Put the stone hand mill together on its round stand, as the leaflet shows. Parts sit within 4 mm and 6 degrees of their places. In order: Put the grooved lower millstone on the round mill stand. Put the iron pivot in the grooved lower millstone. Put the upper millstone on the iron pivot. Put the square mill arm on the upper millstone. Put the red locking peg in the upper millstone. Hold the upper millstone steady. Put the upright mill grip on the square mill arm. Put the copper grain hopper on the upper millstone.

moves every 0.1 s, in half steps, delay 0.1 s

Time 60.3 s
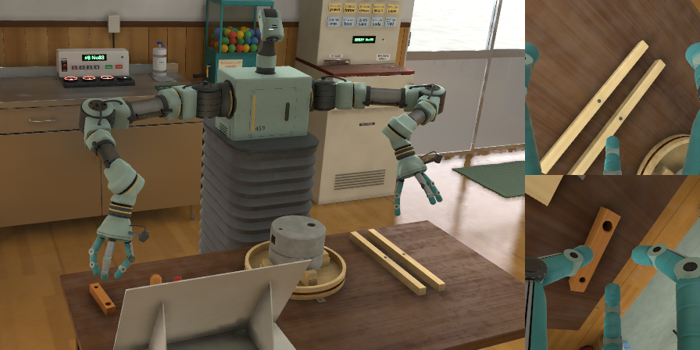C521 R409715624488594469417473451044t500470647i526515647m474515646e391632700 L633685712536582456507450414142t500582646i571459647m429459647e649624797

R497524479534500485500
hold
hold
hold
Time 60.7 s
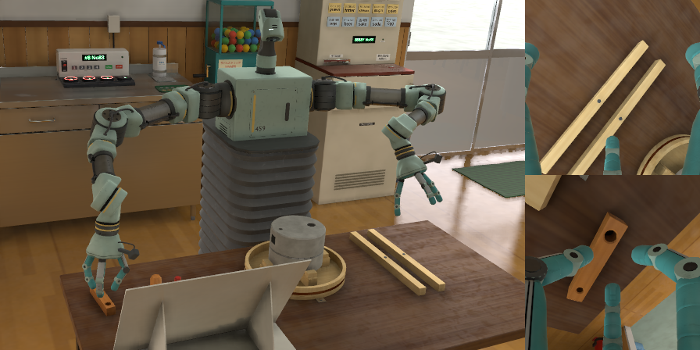C521 R409720620495599488416489447044t500470647i526515647m474515646e399634692 L633685712536582456507450414142t500582646i571459647m429459647e649624797

hold
hold
R502500502
R502506502
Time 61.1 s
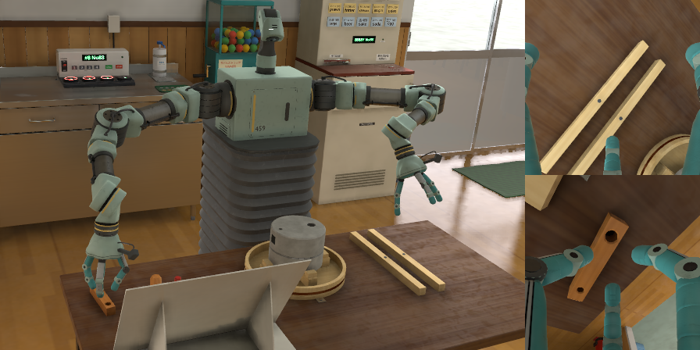C521 R409719621495599488416489447044t500470647i526515647m474515646e399634692 L633685712536582455507450414142t500582646i571459647m429459647e649624797

R502514502
R502522502
R502530502500502500500
R500536502
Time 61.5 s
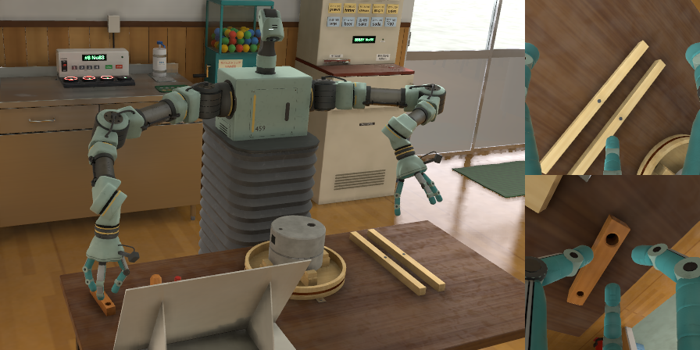C521 R409722621495599488416489447044t500470647i526515647m474515646e400636692 L633685712536582455507450414142t500582646i571459647m429459647e649624797

R500538502e522514483
R502534502t500504500i496497500m503498500e520516484
R502526502t500505500i495497500
R502516502t500505500m504498500
